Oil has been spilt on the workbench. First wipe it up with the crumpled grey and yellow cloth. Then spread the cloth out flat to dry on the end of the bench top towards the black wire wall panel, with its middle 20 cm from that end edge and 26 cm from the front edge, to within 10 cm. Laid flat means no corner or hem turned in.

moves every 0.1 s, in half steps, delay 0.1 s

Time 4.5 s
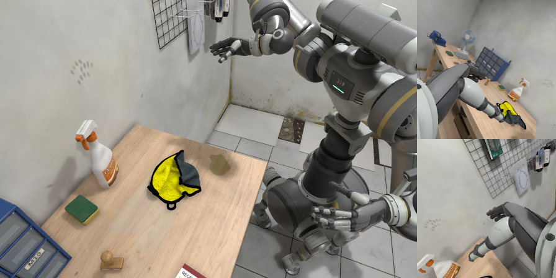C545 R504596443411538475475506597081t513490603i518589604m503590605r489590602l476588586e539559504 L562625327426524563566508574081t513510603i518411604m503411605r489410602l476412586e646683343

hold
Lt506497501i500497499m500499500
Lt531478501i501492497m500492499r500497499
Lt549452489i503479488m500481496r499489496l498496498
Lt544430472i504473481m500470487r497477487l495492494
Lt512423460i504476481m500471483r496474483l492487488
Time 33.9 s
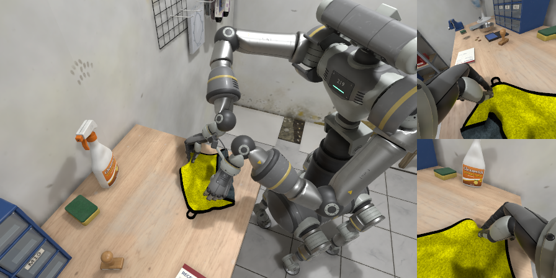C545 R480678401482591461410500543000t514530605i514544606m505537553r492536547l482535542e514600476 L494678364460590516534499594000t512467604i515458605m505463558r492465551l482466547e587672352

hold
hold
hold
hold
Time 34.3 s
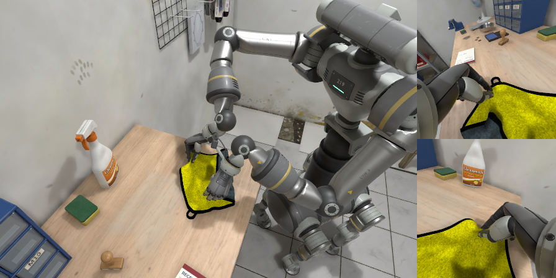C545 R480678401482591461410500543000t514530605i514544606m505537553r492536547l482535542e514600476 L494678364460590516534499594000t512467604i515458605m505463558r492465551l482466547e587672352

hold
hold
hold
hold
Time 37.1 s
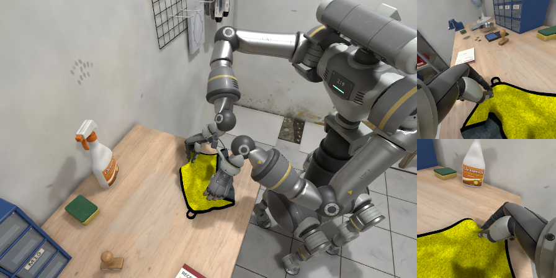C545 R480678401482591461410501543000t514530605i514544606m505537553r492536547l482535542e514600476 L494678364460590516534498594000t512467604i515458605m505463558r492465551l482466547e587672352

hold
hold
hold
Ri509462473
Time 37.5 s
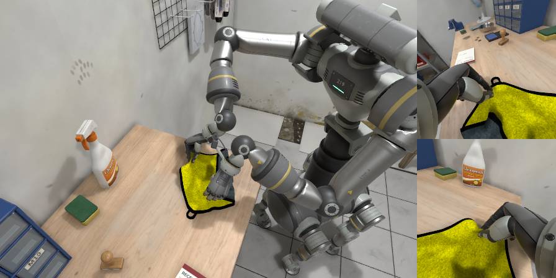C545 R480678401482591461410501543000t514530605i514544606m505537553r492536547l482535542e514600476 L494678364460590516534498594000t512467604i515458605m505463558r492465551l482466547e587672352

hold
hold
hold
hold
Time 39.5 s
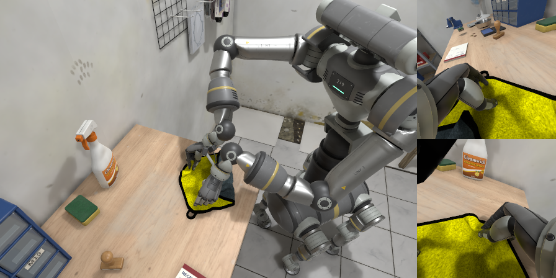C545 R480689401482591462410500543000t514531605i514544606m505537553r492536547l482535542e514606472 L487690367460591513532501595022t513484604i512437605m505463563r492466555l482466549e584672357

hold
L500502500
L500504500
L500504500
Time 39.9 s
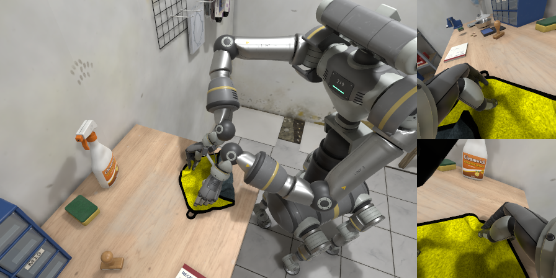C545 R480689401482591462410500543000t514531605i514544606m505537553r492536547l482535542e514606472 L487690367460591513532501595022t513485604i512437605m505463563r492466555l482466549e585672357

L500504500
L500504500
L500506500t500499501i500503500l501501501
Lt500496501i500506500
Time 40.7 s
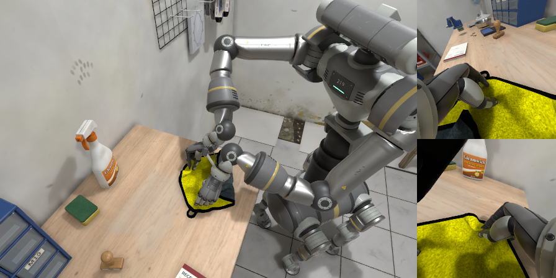C545 R480689401482591462410500543000t514531605i514544606m505537553r492536547l482535542e514606472 L487691368460591513532501595018t513482605i513441606m505463563r492466556l482467550e585672357

Lt499494500i500507500
L500508500t499493499i501508499
Li501508499
L500506500t499493499i501507499
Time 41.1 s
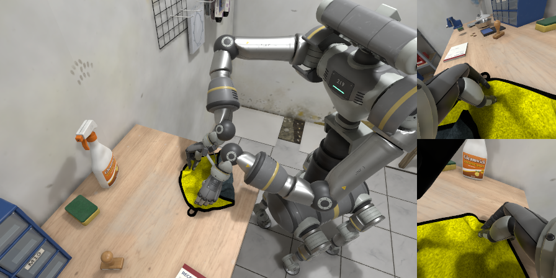C545 R480689401482591462410500543000t514531605i514544606m505537553r492536547l482535542e514606472 L487691367460591513532501595010t514478605i513447606m505463563r492466556l482467550e585672357

Li500505500
Li500504500
L501506499t498495500i500505500
Lt499495500i501505499
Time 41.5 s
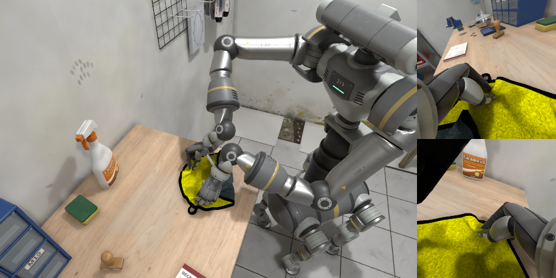C545 R480689401482591462410500543000t514531605i514544606m505537553r492536547l482535542e514606472 L487691368460591513532501595002t514473605i514454606m505463563r492466556l482467550e585673357

L500508500t499495500i501505499
Lt499493499i501505498
Lt499498499
L499506499t499489497i501509497m500500499
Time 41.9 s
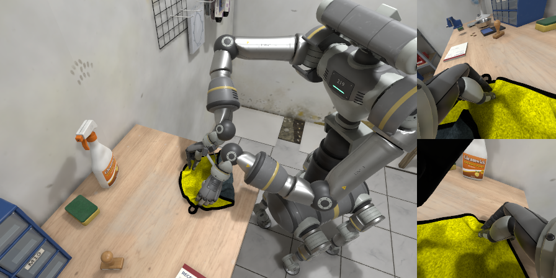C545 R480689401482591462410500543000t514531605i514544606m505537553r492536547l482535542e514606472 L487691368460591513532501595000t514471605i514456606m505463563r492466556l482467550e585673357

Lt501475489i504523489m500500497r500500498l500500498
Lt504463480i508534478
Lt505460476i509536474m500500497r500500497
L500508500t504459476m500500497l501500498
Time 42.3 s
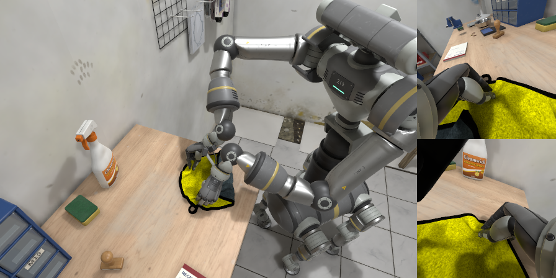C545 R480689401482591462410500543000t514531605i514544606m505537553r492536547l482535542e513606472 L487691368460591513532500595000t514471605i514459605m505463560r492466554l482467549e585673357

Li508535474r500500498
Lm500500497r500500498l501500498
Li509536473r500500498l500500498
Lm500500498r500500498
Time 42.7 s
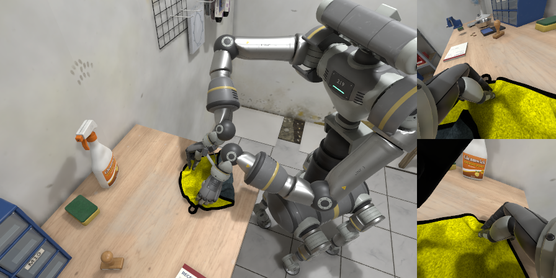C545 R480689401482591462410500543000t514531605i514544606m505537553r492536547l482535542e514606472 L487691368460591513532501595000t514470605i514458605m505463557r492466552l483467547e585673357

R501490501 L503494500m500500498r500500498l500500498
R507470504 L507468502m500500498r500500498
R511452506 L511446503m500500498r500499498l500499498
R513446507 L513436505m500499498
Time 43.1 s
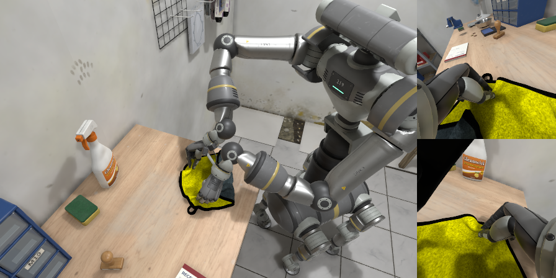C545 R481686401482591462410500543000t514531605i514544606m505537553r492536547l482535542e514604474 L488688368460591513532500595000t514470605i514458605m505463555r492467550l482467544e585672357

R510460505 L510452505t505459475r500499499
Ri509462473 L504478502r500499499l500499500
R500498500
Ll500499500
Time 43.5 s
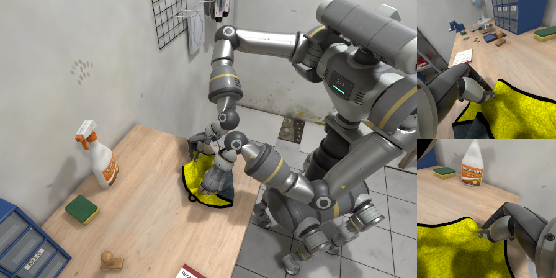C545 R483678402482591462410500543000t514531605i514544606m505537553r492536547l482535542e514599477 L490679368460591513532501595000t514470605i514458605m505462553r492465548l482466543e583671357

Lr499499499
hold
L499500501e499494493
Le494480470
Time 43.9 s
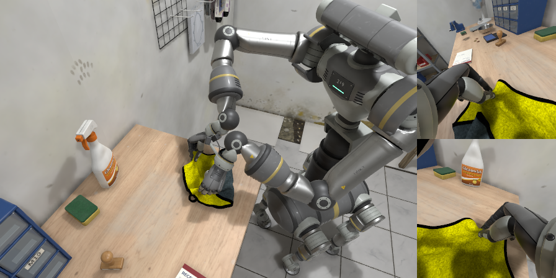C545 R483678402482591462410500543000t514531605i514544606m505537553r492536547l482535542e514599477 L490678368460591513532501595000t514470605i514458605m505462553r491464547l482465543e583671357

Le490464446
R500502500 Le485454437
Le483450439
Le483446444
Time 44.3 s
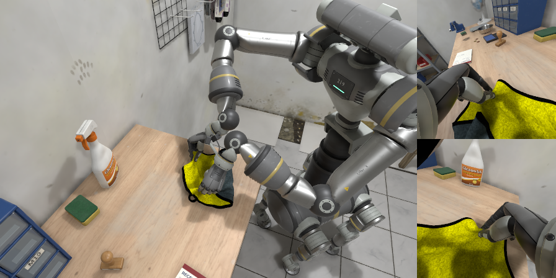C545 R483678402482591462410500543000t514531605i514544606m505537553r492536547l482535542e514599477 L490678369460591512532501595000t514470605i514458605m505462553r491464547l482465543e581664347

Le483440450
Le483438456
Le480436461
Le480434467
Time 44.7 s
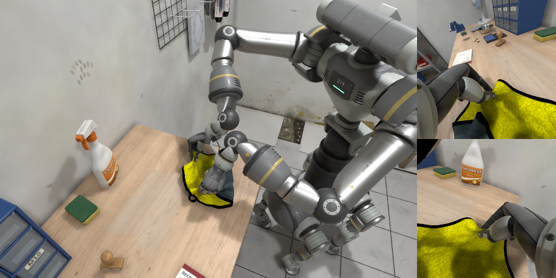C545 R483678402482591462410500543000t514531605i514544606m505537553r492536547l482535542e514599477 L490678369460591512531501595000t514470605i514458605m505462553r491464547l482465543e577652337

Le480430473
Le479428478
Le481426485
Le480426491
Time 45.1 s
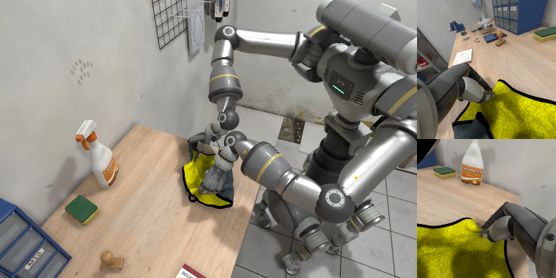C545 R483678402482591462410500543000t514531605i514544606m505537553r492536547l482535542e514599477 L490678369460591512531501595000t514470605i514458605m505462553r491464547l482465543e572637331

Le480426497
Le480426502
R504494502 L504494502500502500500e483424505
R525468506500504500500 L524466505500504500500e499434490
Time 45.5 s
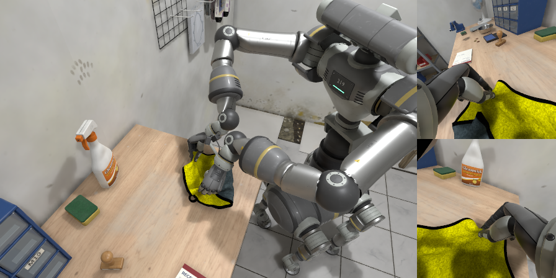C545 R482678402482591462410500543000t514531605i514544606m505537553r492536547l482535542e514599477 L490679368460591513531501595000t514470605i514458605m505462553r491464547l482465543e568621330

R548438513500508500500 L548436510500508500500e518446472
R560422514500510500500 L559420513500510500500e526452464
R559420516500510497500 L560420514500510500500e529454467
R556424516500510497500 L559422516500512500500e531454468
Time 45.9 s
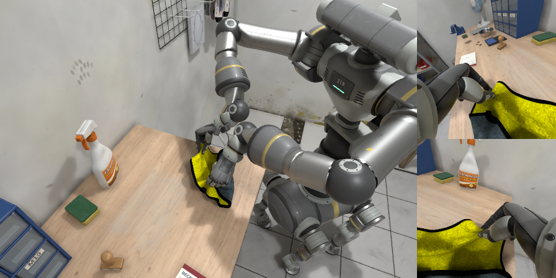C545 R491667404479590462412499547000t514531605i514544606m505537553r492536547l482535542e516592480 L498667370461591514535501594000t514470605i514458605m505462553r491464547l482465543e570608325

R556422516500512497500 L560420514500512503500e532454470
R559424516502512496500 L563420514500512506500e533456471
R558422514502512493500 L560418514500514506500e536456474
R556422516502514493500 L560420517500514506500e536456477
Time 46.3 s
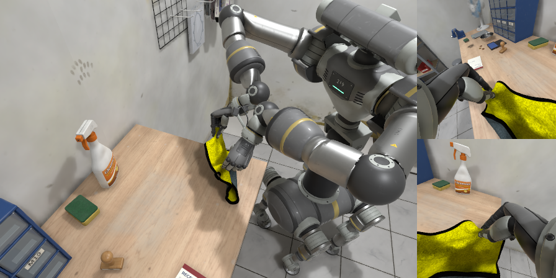C545 R504650407475589463414498552000t513531605i514544606m505537553r492536547l482535542e519582482 L511651373463592517540499591000t514470605i514458605m505462553r491464547l482465543e576598320

R556422516502514493500 L562420516498514507500e536456480
R556424516503514492500 L562420516498516507500e537458481
R552428514502514490500 L558426514498516507500e537462484
R531456509 L537454510
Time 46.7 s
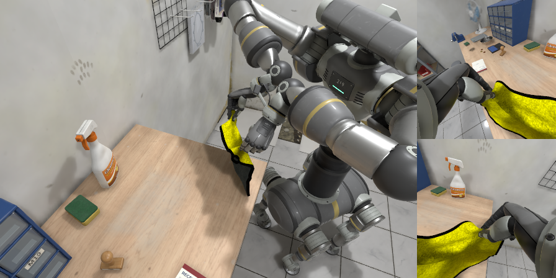C545 R517633410472589464418497557000t513531605i514544606m505537553r492536547l482535542e523572483 L524633376466592521547497588000t514470605i514458605m505462553r491464547l482465543e583588316

R508484503503508489500 L515484505i509536473
hold
L499500501497506511500
hold
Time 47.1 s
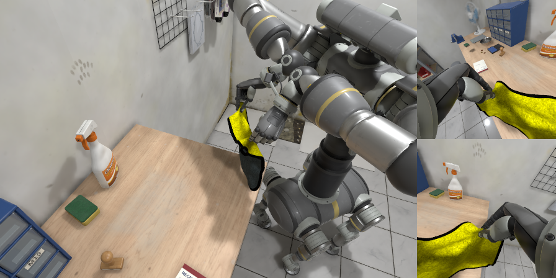C545 R522628412471589464419497558000t513531605i514544606m505537553r492536547l482535542e526567482 L528628377468592522549496587000t514470605i514458605m505462553r491464547l482465543e586585315

hold
Ri509462473
hold
hold
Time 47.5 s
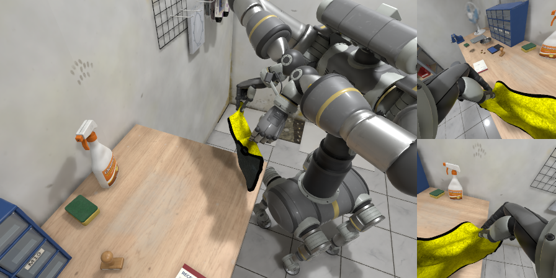C545 R522627412471589464419497558000t513531605i514544606m505537553r492536547l482535542e526567482 L528627377467592522549496587000t514470605i514458605m505462553r491464547l482465543e586585315

R470540495 L482538498
R447578490e475546488 L459576495
R430592487e472554488 L439592491
R423580485e476550492 L432580490
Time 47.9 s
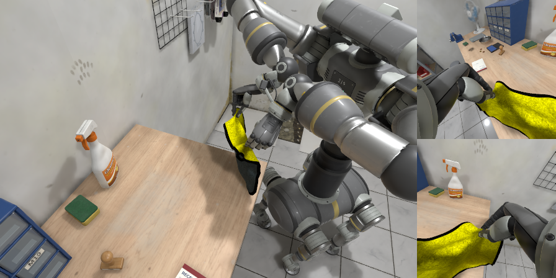C545 R518635411471589464419497558000t513531605i514544606m505537553r492536547l482535542e523572481 L524635376467592522548496587000t514470605i514458605m505462553r491464547l482465543e583590315

R416568484502508487500e480546494 L427564487494508514500e478538512
R407560483 L417556485e477534516
R400558482503510486500 L408554485i509536473e474536519
R397556482 L406556482494508517500e473540520
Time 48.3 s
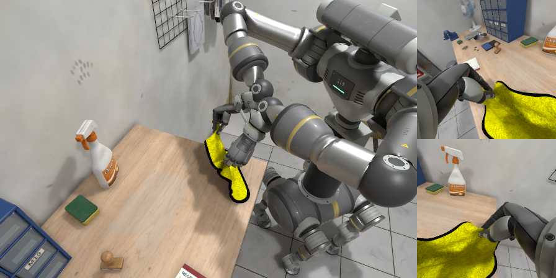C545 R501650407471589464419498558000t513531605i514544606m505537553r492536547l482535542e519582480 L508649373468592522549496587000t514470605i514458605m505462553r491464547l482465543e578598319

R399554480505508485500 L406552482e472538523
R399552480 L409552482e471540527
R397552482503510486500 L409552482494508517500e471542533
R397554482 L406554482e469544537
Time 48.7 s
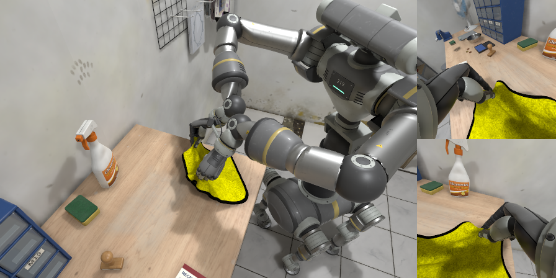C545 R481662403473589465419498559000t513531605i514544606m505537553r492536547l482535542e516590476 L487660369467592523549496587000t514470605i514458605m505462553r491464547l482465543e570605326

R399552483503510483500 L406554482492508518500e469544543
R401552483503510483500 L410556483491510517500e469548549
R410546486 L423554488e473548553
R430544490503510483500 L439554491491508517500e480548546
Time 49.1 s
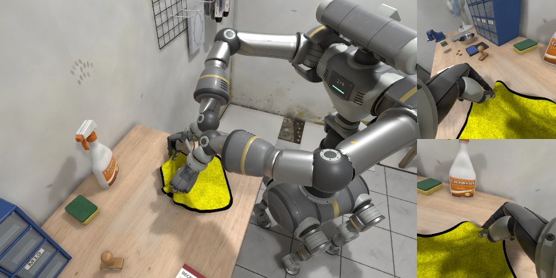C545 R461673399473590465420499559000t513531605i514544606m505537553r492536547l482535542e514600468 L467670365466591523550497586000t514470605i514458605m505462553r491464547l482465543e562613337

R460540496 L467552501e492540527
R484536501 L495554510
R501530504 L512552516i509536473
R507528504 L519552520
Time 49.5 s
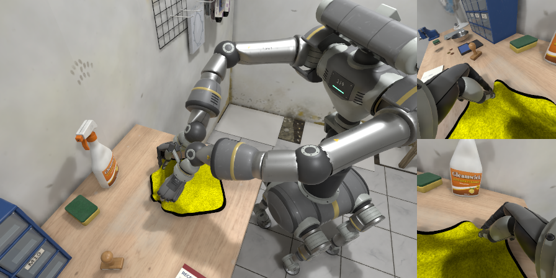C545 R453684397474590464419500559000t513531605i514544606m505537553r492536547l482535542e514608462 L459680364466591524551496586000t514470605i514458605m505462553r491464547l482465543e558620346

R511530503 L522556520
R508526503 L521556522
R501512501508514485500 L514542517
R497504500
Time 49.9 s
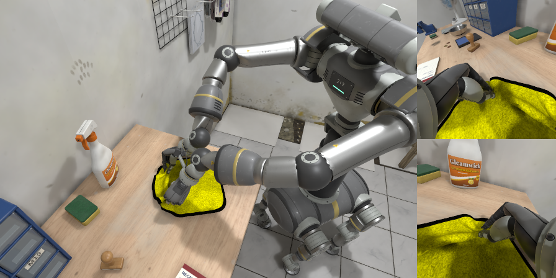C545 R456691398473589463419500558000t513531605i514544606m505537553r492536547l482535542e514611463 L462687366465590527551494586000t514470605i514458605m505462553r491464547l482465543e560624345

hold
hold
hold
hold
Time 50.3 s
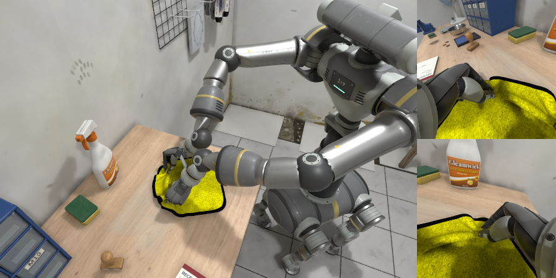C545 R457691399472589463419499559000t513531605i514544606m505537553r492536547l482535542e514612463 L463687367465589528552494585000t514470605i514458605m505462553r491464547l482465543e560625344

R492504500t505538477i509463474 L504528507t504461477i508535474
R489504500t503530486i506472485m500500503r500499502l501499502 L503528503t502470486i506526485m500501503r500500501l500500501
R486504500t500511496i501492496m500500506r500499503l500499503 L500528500t499489496i501506497m500502506r500501503l501502505
R484504501t499503499i500500499m500501507r500499505l500499505 L499528499t499496499i500498500m500500507r500501505l501502506
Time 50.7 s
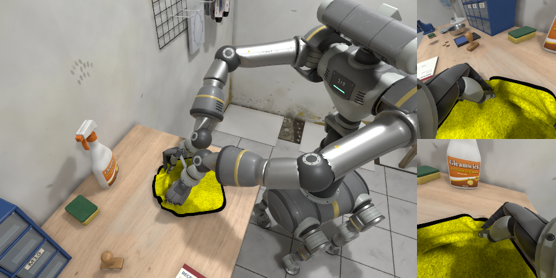C545 R457691399472589464419498559000t513531605i514544606m505537553r492536547l482535543e514612462 L463687367465589528552494585000t514470605i514458605m505462553r491464547l482465543e560625344

R483504502t499500499i499505499m500500505r500499504l500499504 L499528496t498500499i499494500m500500505
R482504501t499502499i500502499m500500504 L499528496t498498499i500497499m500500505l500501503
R482504504t498499499i500504499m500500502r500500502 L497526494t498501499i499494499r500500502
R482502504t497498500i500504500m500500501r500500502l500500501 L497526494m500500502l500500501
